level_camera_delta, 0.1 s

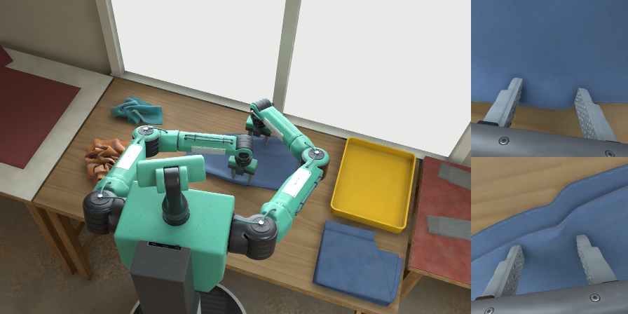R 154 1757 1377, 0 100 -1, 94 0 -33, 60. L 81 1753 1178, 0 100 0, 94 0 -34, 60. Base. Camera 1780, 3 81 59, 100 -3 0

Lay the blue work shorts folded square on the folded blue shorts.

R500504500 L500504500 B500500500
